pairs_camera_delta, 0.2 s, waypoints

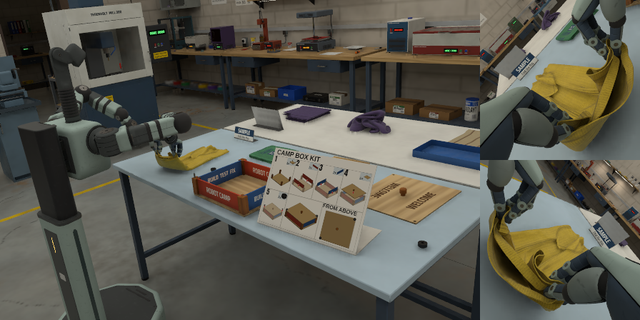R -335 -26 2238, -1 90 44, 32 -42 85, 0, tips 13 33 106, 20 43 106, 4 44 106, -11 38 102. L -438 -40 2319, 23 94 25, -83 32 -45, 0, tips 12 -35 104, 19 -42 106, 4 -45 104, -10 -38 102. Base. Camera 1613, -10 -93 -34

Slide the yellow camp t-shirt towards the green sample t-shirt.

R: position x=+9 y=-21 z=+7 rotation rx=+0.1 ry=+0.0 rz=-0.1 grip=+1 thumb thumb_x=+2 thumb_y=+27 thumb_z=-12 index index_x=-3 index_y=-13 index_z=-6 middle middle_x=+0 middle_y=-9 middle_z=-4 ring ring_x=+0 ring_y=+0 ring_z=+0 | L: position x=+9 y=-21 z=+8 thumb thumb_x=+3 thumb_y=-21 thumb_z=-10 index index_x=-3 index_y=+14 index_z=-6 middle middle_x=+0 middle_y=+4 middle_z=-2 ring ring_x=+0 ring_y=+0 ring_z=+0 | base forward=+0 left=+0 turn_left=+0.0
